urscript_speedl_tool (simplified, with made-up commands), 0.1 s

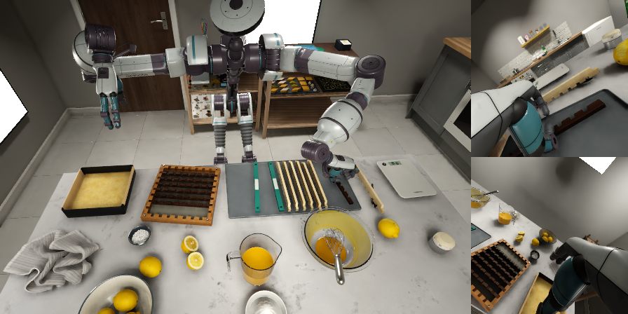R -422 550 802, -1 100 -1, 10 0 -99, 119, tips 21 -14 152, 30 130 154, 6 130 155. L 483 897 782, 23 97 5, -95 24 -21, 9, tips 24 -38 132, 26 -80 135, 9 -54 93. Base. Camera 913, 0 70 72, 100 0 0

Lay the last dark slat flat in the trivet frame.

right: speedl(in_tool([0.000, 0.000, 0.000, 0.00, 0.00, 0.00]), a=5)
right: rq_move(0)
right: set_thumb([0.000, 0.000, 0.000])
right: set_index([0.000, 0.000, 0.000])
right: set_middle([0.000, 0.000, 0.000])
left: speedl(in_tool([-0.003, 0.038, -0.011, 0.00, 0.00, 0.00]), a=5)
left: rq_move(227)
left: set_thumb([0.000, 0.000, 0.000])
left: set_index([0.000, 0.000, 0.000])
left: set_middle([0.000, 0.000, 0.000])
set_base([0.000, 0.000, 0.00])
